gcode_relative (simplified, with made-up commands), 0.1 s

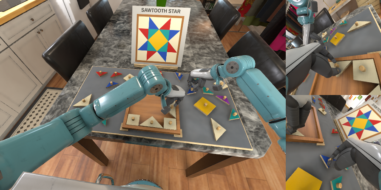R 569 -178 948, 0 0 -100, 71 71 1, 0, tips 15 36 124, 16 58 125, 7 44 71. L 447 -77 954, 0 -2 -100, -59 80 -2, 10, tips 15 -28 124, 16 -64 125, 6 -43 70. Base. Camera 123 10 1418, 62 8 -78, 13 -99 0

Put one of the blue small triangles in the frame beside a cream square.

T1 G91 G1 X0.0 Y0.0 Z7.0
T2 G91 G1 X-0.1 Y-0.1 Z4.8 A0.0 B0.0 C0.0 S12.9
